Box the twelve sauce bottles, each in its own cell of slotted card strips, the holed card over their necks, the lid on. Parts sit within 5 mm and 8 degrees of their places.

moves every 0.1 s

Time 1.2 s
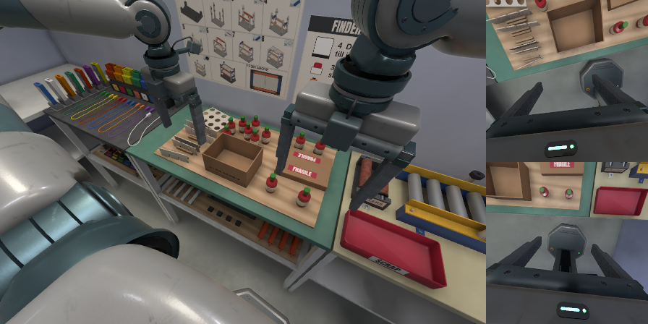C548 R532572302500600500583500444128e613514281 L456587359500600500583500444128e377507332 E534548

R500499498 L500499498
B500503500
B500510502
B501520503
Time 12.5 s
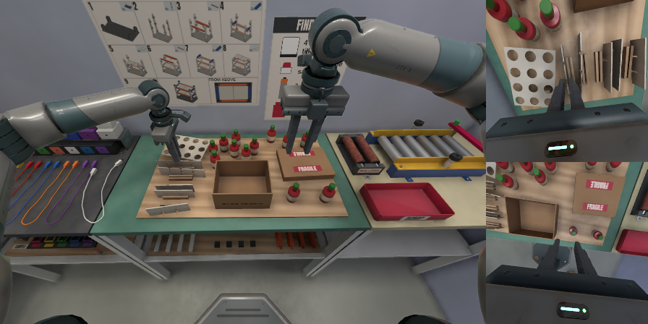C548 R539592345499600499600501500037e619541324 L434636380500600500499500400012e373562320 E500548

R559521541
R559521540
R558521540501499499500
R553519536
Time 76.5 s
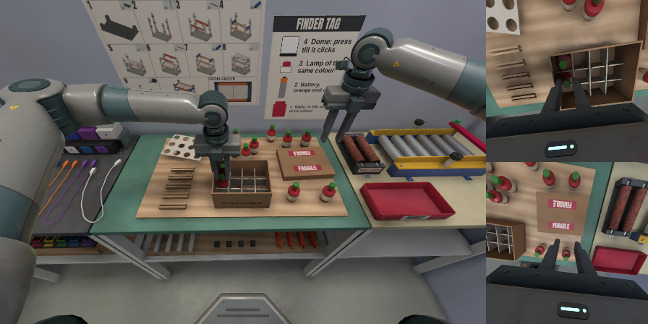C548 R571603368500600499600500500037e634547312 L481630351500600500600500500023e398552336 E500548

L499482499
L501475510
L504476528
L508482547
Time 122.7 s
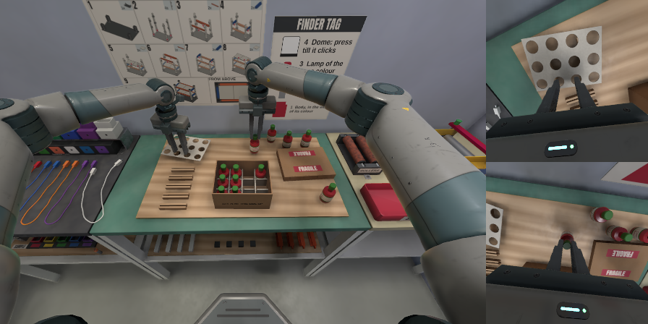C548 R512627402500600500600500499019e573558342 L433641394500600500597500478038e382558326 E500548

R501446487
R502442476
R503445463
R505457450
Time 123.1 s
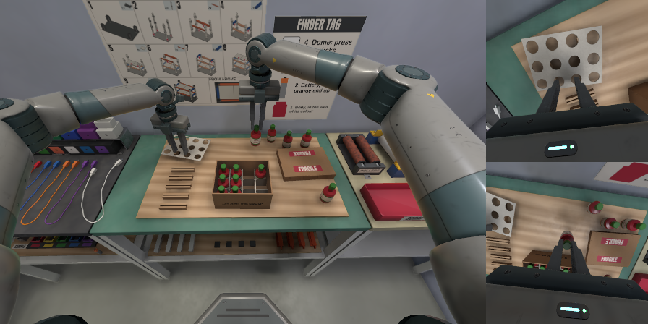C548 R512609394500600501600500499019e578548341 L433641394500600500597500478038e382558327 E500548

R506469440
R507482433
R507490430
R507496428498500500500
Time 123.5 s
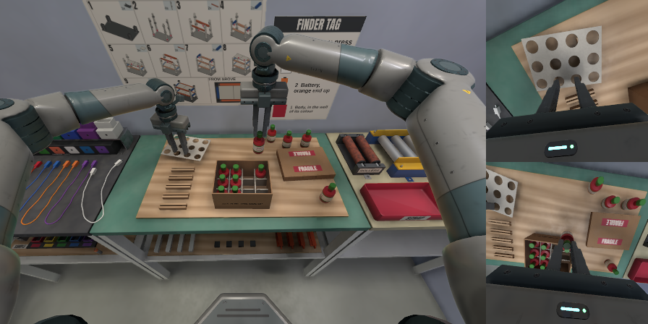C548 R514603374500600502600500499019e590545338 L433641394500600500597500478038e382558327 E500548

R507500430
R506501436
R505502445
R504502459
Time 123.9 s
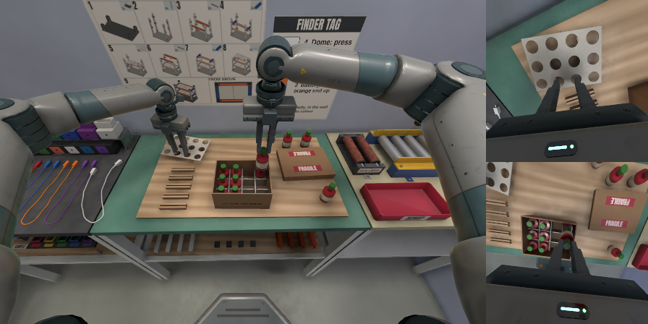C548 R515604356500600501600500499019e597545336 L433641394500600500597500478038e382558327 E500548

R502503472
R501502484
hold
hold
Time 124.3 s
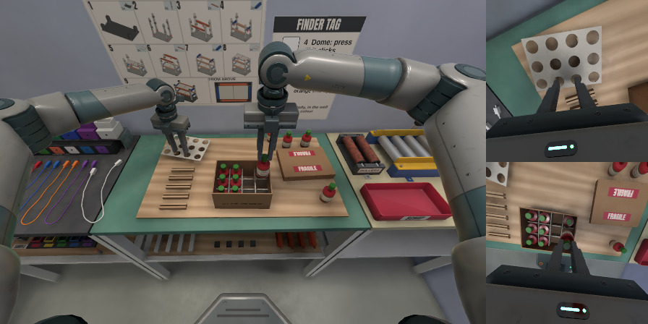C548 R516605350500600500600500499019e599546335 L433641394500600500597500478038e382558327 E500548

hold
hold
R501501498
R502503498
R502509499
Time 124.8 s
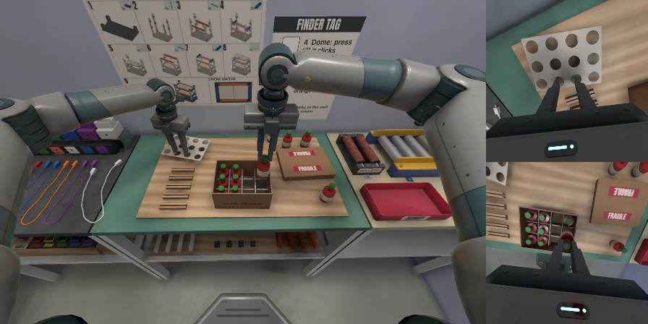C548 R516605350500600500600500499019e599546335 L433641394500600500597500478038e382558327 E500548

R502516499
R502527499
R501536499e503520500
R501542499
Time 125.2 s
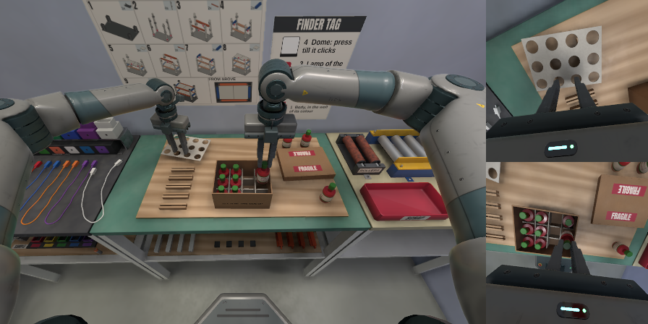C548 R516614350500600500600500499019e599550335 L433641394500600500597500478038e382558327 E500548

R501543499
R501539499
R500532498
R500524498
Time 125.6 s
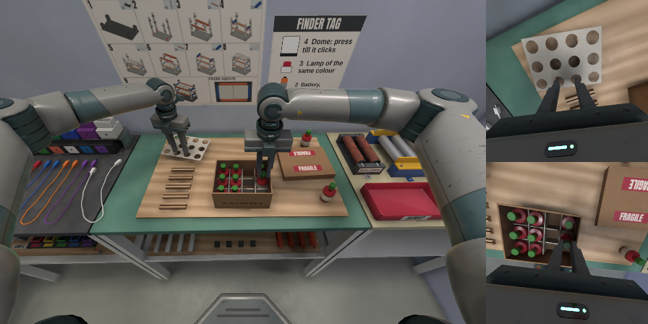C548 R516626350500600500600500499019e600557335 L433641394500600500597500478038e382558327 E500548

R499517499
hold
R500504499
hold
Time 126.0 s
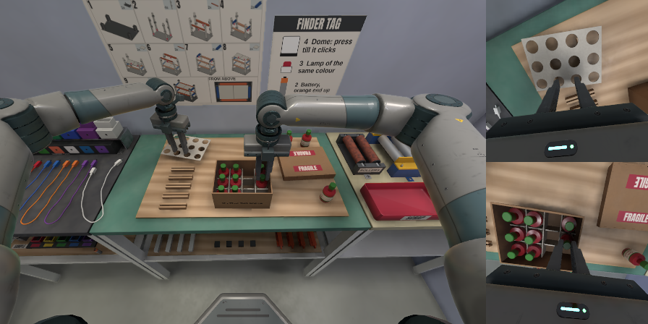C548 R516629350500600500600500499019e599560335 L433641394500600500597500478038e382558327 E500548

hold
hold
hold
R501500499500500500510
R501500499500500500504
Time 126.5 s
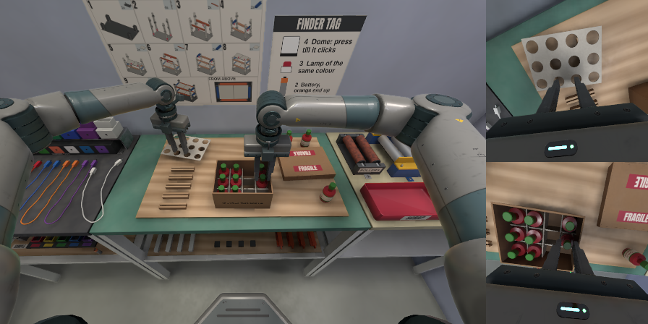C548 R516629350500600500600500499029e599560335 L433641394500600500597500478038e382558327 E500548

R501498499
R501488499
R504477499
R522474498
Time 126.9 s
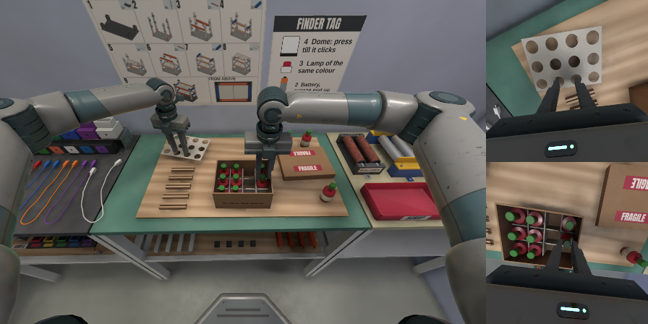C548 R517626350500600500600500499023e600559335 L433641394500600500597500478038e382558327 E500548

R543477496
R562485494
R572491493
R576496492e563496459
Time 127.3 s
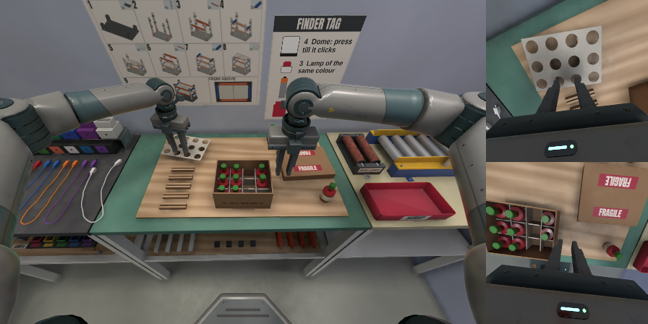C548 R535621349500600500600500499023e614556328 L433641394500600500597500478038e381558327 E500548

R577498492
R577499492
R575499493
R569500493
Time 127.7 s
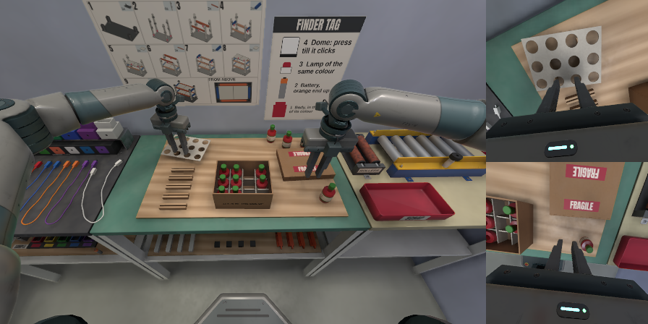C548 R559622347499600500600501499023e634555312 L433641394500600500597500478038e381558327 E500548

R560501494
R545502495
R530502496
R517501498
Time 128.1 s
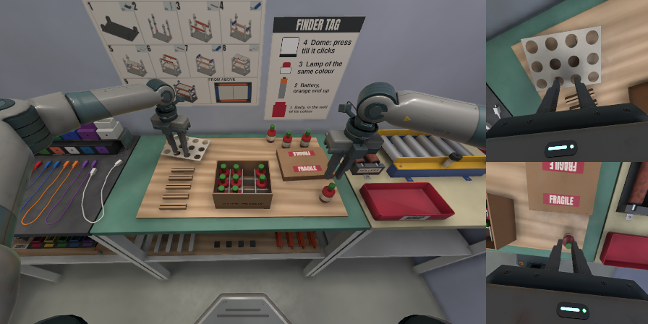C548 R573622346500600500600500499023e644556300 L433641394500600501597500478038e381558327 E500548

hold
R503500499
hold
hold
hold
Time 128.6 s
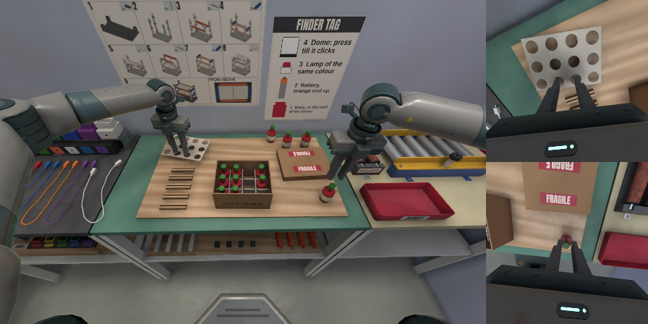C548 R574623346500600500600500499023e645556299 L433641394500600500597500478038e381558327 E500548

hold
R499499499
R498499499
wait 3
R499499499
hold
hold
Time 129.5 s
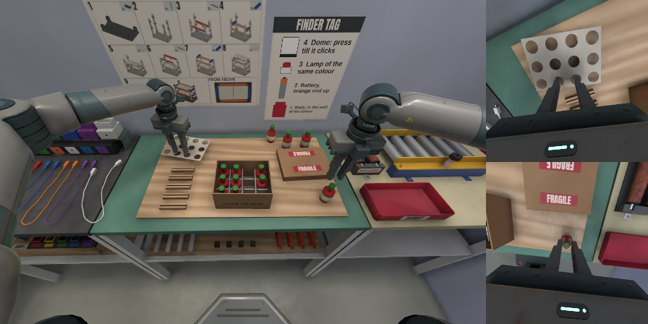C548 R574623346500600500600500499023e645556299 L433641394500600500597500478038e381558327 E500548

R500502496500500500515
R500507493
R500515489e502504497
R500520488
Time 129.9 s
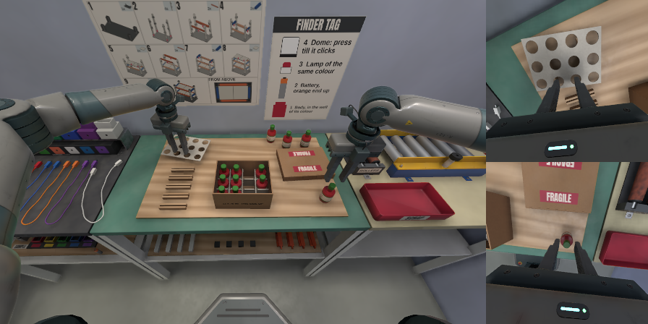C548 R574625344500600500600500499038e646557298 L433641394500600500597500478038e381558327 E500548

R500520491
R500516494
hold
hold
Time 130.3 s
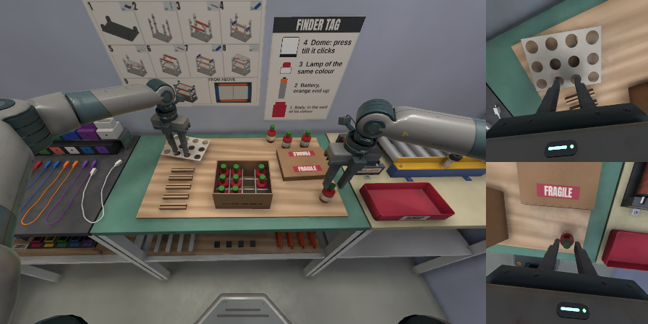C548 R574631342500600500600500499038e646559297 L433641394500600500597500478038e381558327 E500548

R499501499
hold
hold
hold
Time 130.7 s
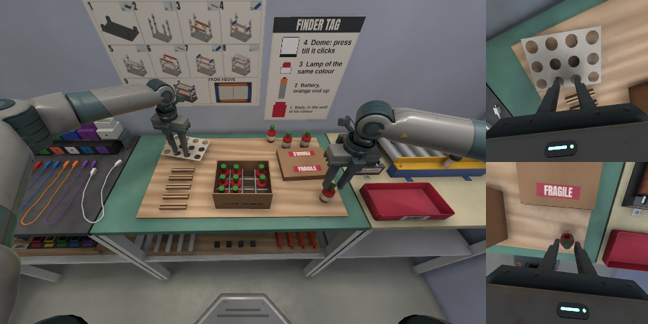C548 R574631342500600500600500499038e646559297 L433641394500600500597500478038e381558327 E500548

R500499499500500500477
hold
hold
hold
R500497499501500500494
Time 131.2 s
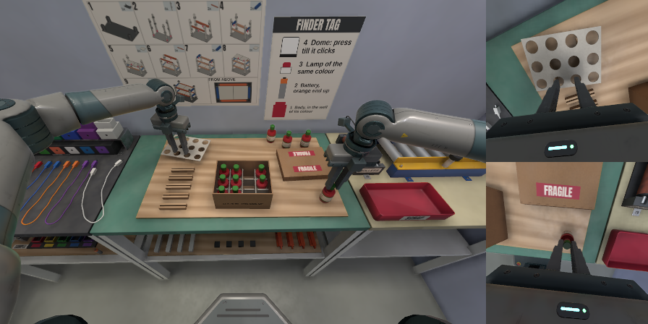C548 R574631342500600500600500499019e646559297 L433641394500600500597500478038e381558327 E500548

R499487499
R498473499
R493455499500500500500
R486443498
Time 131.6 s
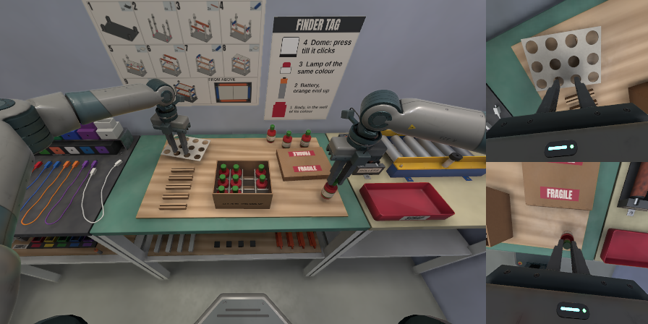C548 R573622342500600500600500499019e646556297 L433641394500600500597500478038e381558327 E500548

R472439497
R459444496e472472534
R444458495e462474543
R434472495
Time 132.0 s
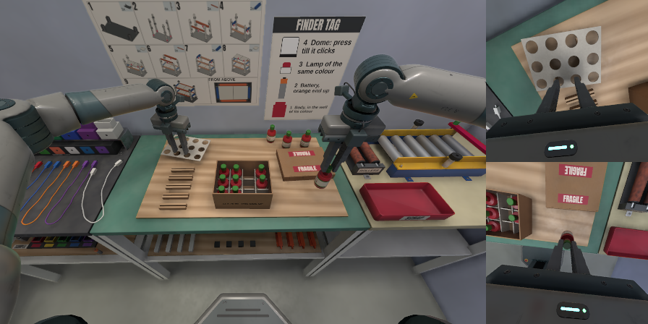C548 R560606341500600500600500499019e639548306 L433641394500600500597500478038e381558327 E500548

R428485494
R425492494
R424496493
R425498493
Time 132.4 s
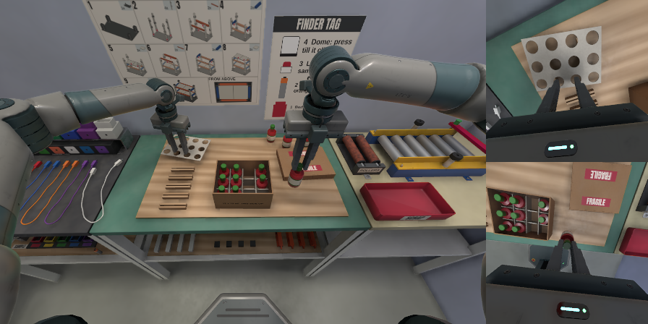C548 R537603340501600500600499499019e622544322 L433641394500600500597500478038e381558327 E500548

R431499494e439495537
R441501495
R456501496
R470502496
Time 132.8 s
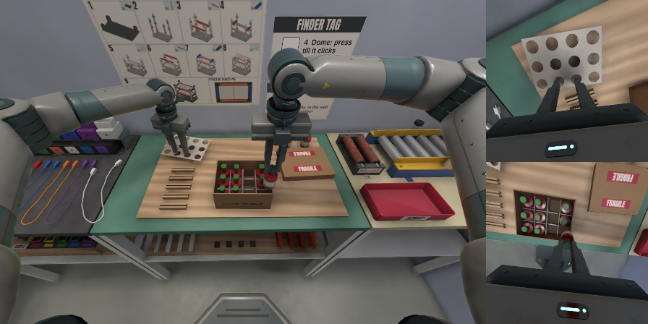C548 R519604339501600500600499499019e604543333 L433641394500600500597500478038e382558327 E500548

R484502497
hold
hold
hold
hold
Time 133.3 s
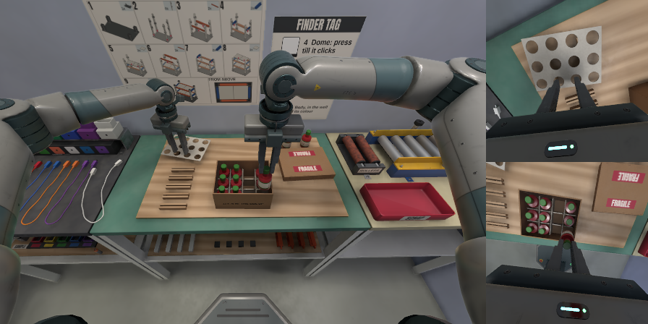C548 R516605338500600500600500499019e600543334 L433641394500600500597500478038e382558327 E500548

hold
hold
R501499499
R502499499
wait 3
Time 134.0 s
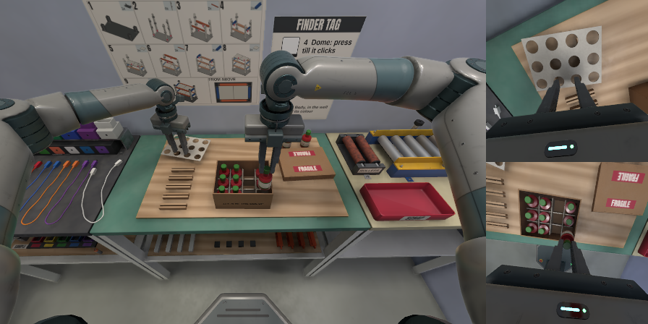C548 R516605338500600500600500499019e601543334 L433641394500600500597500478038e382558327 E500548

hold
R501500499
R502502499
R502509499
R502516499
R501527499
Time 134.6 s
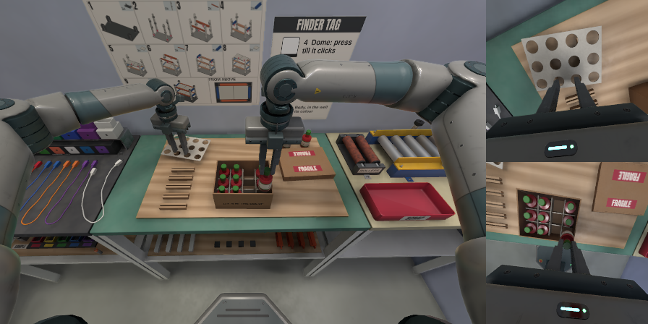C548 R517607339500600500600500499019e601545334 L433641394500600500597500478038e382558327 E500548

R501536499
R501541499
R501543498
R501538498
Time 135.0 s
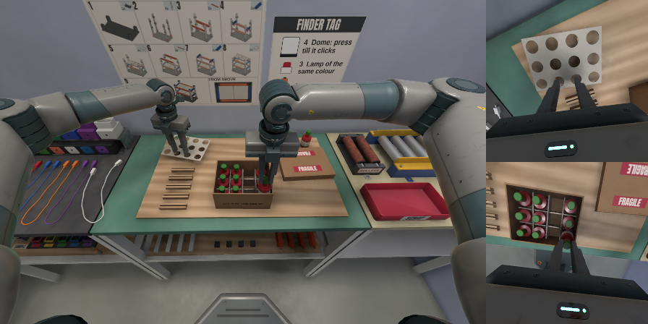C548 R517619339500600500600500499019e601553334 L433641394500600500597500478038e382558327 E500548

R501533498
R500524499
R499517499
hold
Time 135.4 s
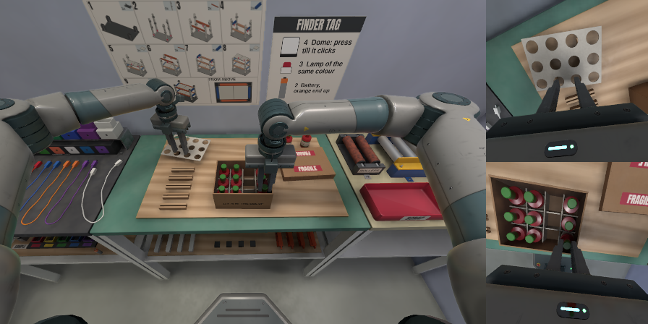C548 R517629338500600500600500499019e601559334 L433641394500600500597500478038e382558327 E500548

R500504499
hold
hold
hold
R500499499500500500510
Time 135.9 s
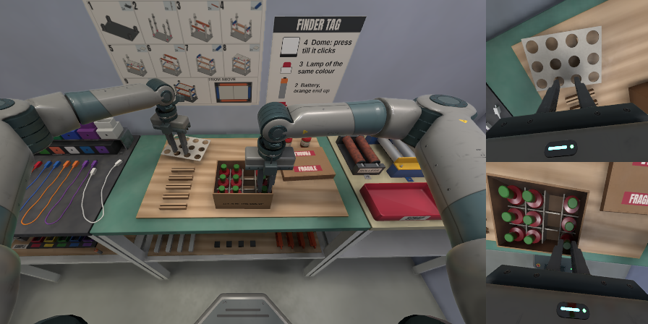C548 R517630338500600500600500499019e601560334 L433641394500600500597500478038e382558327 E500548

R500499499500500500504
R500497499
R501488499
R502478502e503485500
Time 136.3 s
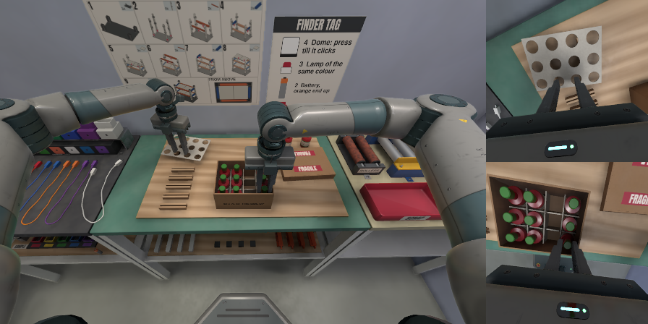C548 R516629338500600500600500499023e601560334 L433641394500600500597500478038e382558327 E500548

R508475517e508481498
R516478534
R522486549
R526491558
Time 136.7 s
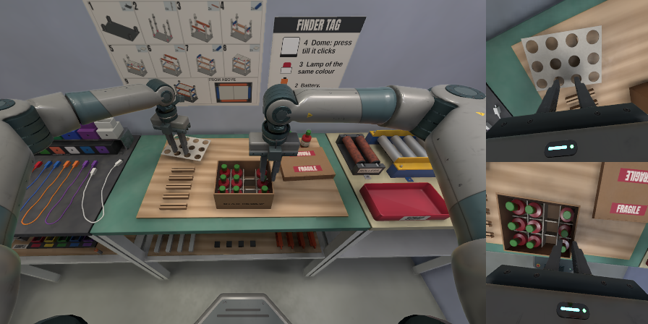C548 R520622347500600500600500499023e604554333 L433641394500600501597500478038e382558327 E500548

R527496561
R528497562
R528498562
R528499562
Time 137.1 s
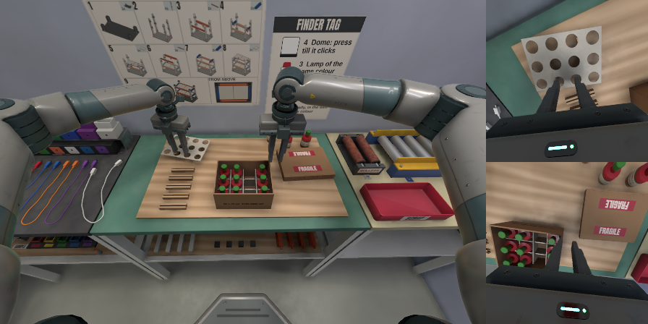C548 R529621366500600499600500499023e606554332 L433641394500600501597500478038e382558327 E500548

R528499563
R528500563
R528500563
R528500562
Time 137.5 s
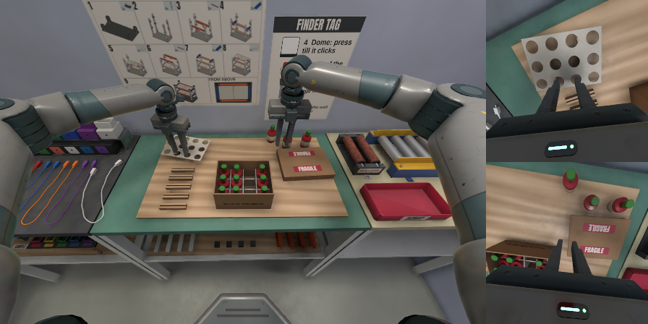C548 R537621387500600499600500499023e604554333 L433641394500600501597500478038e381558327 E500548

R527500561
R526500559
R523500553
R520500545
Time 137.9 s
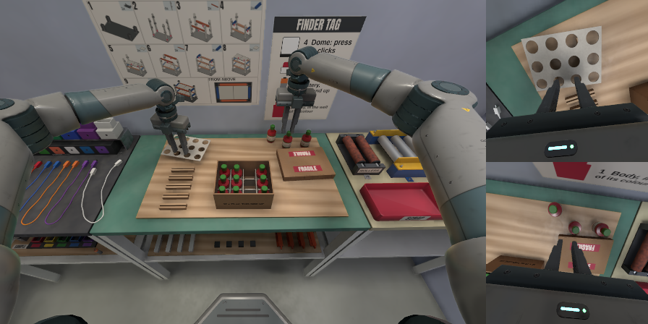C548 R546622405499600499600501499023e596554336 L433641394500600501597500478038e381558327 E500548

R515501533
R510502522
R506502512
hold
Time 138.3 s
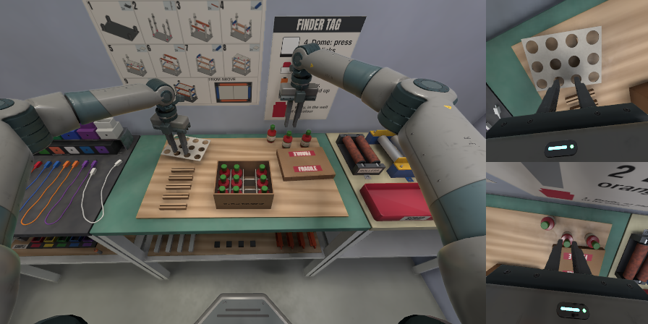C548 R550622414500600499600500499023e589554338 L433641394500600501597500478038e381558327 E500548

hold
hold
hold
R500503495500500500515
R500507492
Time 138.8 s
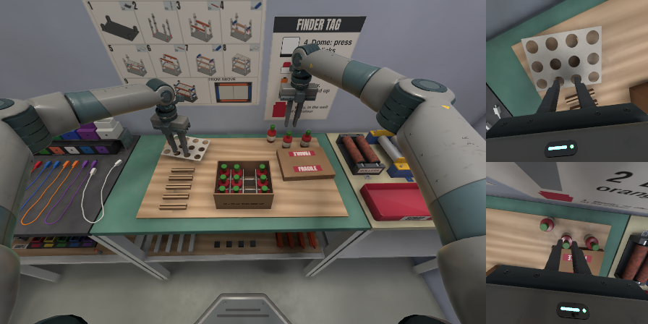C548 R550623415500600500600500499029e589554339 L433641394500600500597500478038e381558327 E500548

R501515489
R501520489
R500520491
R500516495
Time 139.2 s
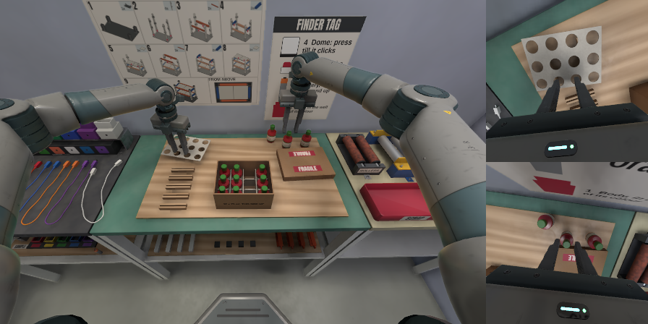C548 R550628412500600500600500499038e592557338 L433641394500600500597500478038e381558327 E500548

hold
hold
R501501498
hold
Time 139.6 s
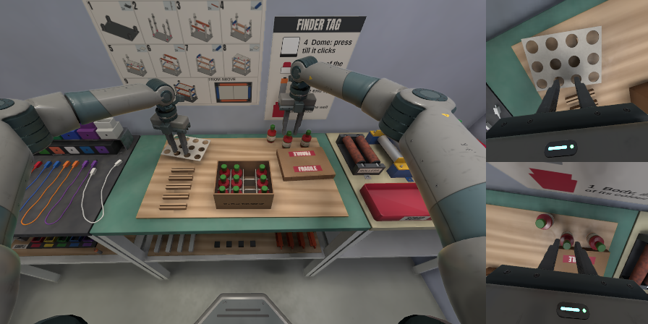C548 R550631412500600500600500499038e593559337 L433641394500600500597500478038e381558327 E500548

hold
hold
R500499499500500500477
hold
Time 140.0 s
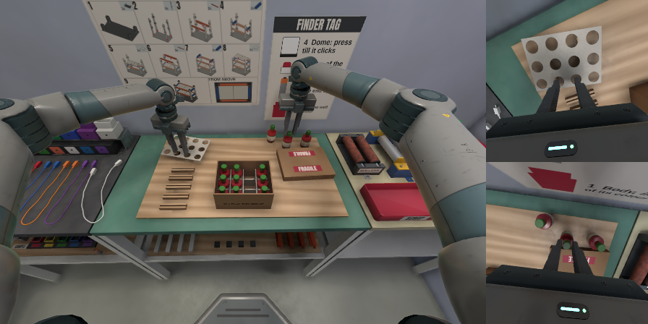C548 R550631412500600500600500499019e593559337 L433641394500600500597500478038e381558327 E500548

hold
hold
R500497499
R500487498501500500493
R499473498501500500504
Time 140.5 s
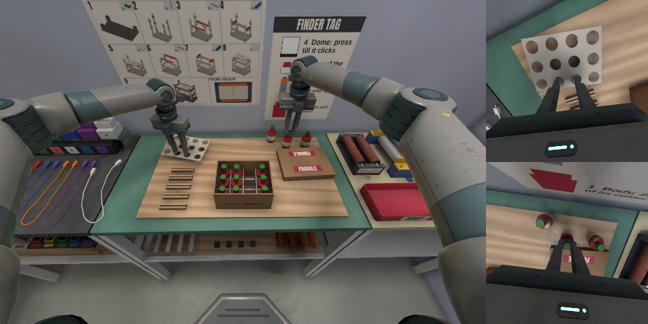C548 R550630412500600500600500499019e592558337 L433641394500600500597500478038e381558326 E500548

R497456494
R492444489
R483440480
R475444470
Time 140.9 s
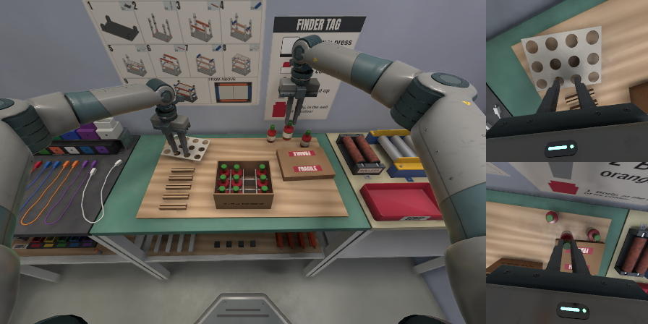C548 R546613408500600501600500499019e594550337 L433641394500600500597500478038e381558327 E500548

R466457460
R460470452e503485498
R455483447e500489499
R453491445
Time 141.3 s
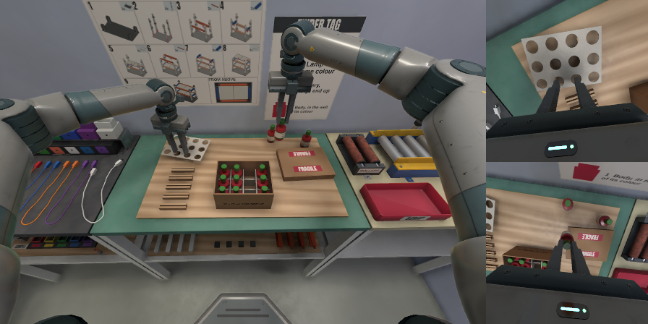C548 R534604394501600501600499499019e597544336 L433641394500600500597500478038e381558327 E500548

R452497443
R451499443
R451499443499500501500
R452500445
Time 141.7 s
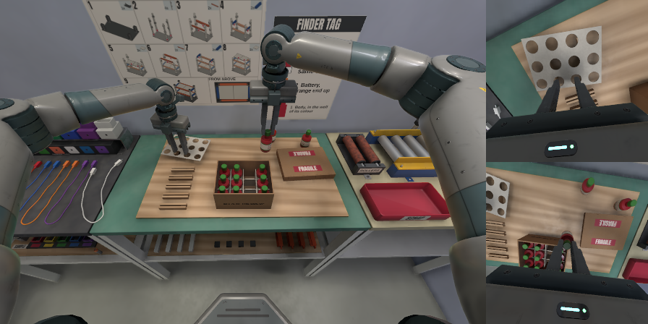C548 R519603377500600501600500499019e594543337 L433641394500600500597500478038e382558327 E500548

R457500450
R463501457
R473502468
R482502477
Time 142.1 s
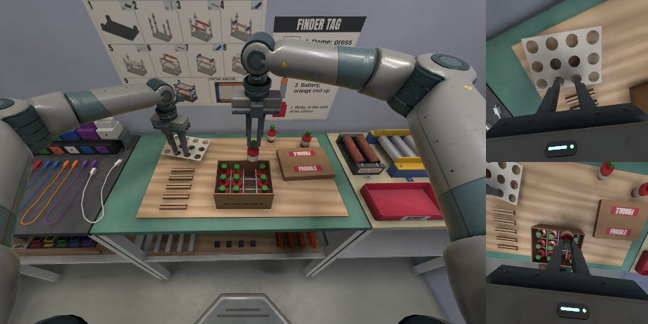C548 R507604364500600501600500499019e589543339 L433641394500600500597500478038e382558327 E500548

R491501487
R496500493
hold
hold
hold
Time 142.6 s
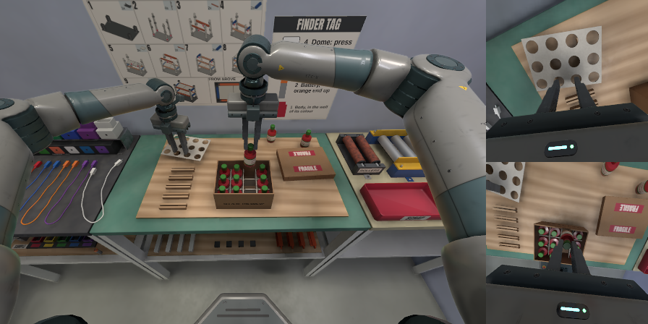C548 R505604362500600500600500499019e587543339 L433641394500600500597500478038e382558327 E500548

R501501498
R502503498
R503509498500499500500
R502517499
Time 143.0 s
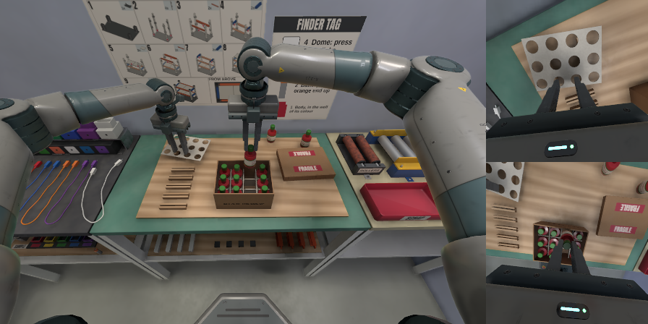C548 R506606362500600500600500500019e587544339 L433641394500600500597500478038e382558327 E500548

R502527499
R501536499
R501541499
R501543499
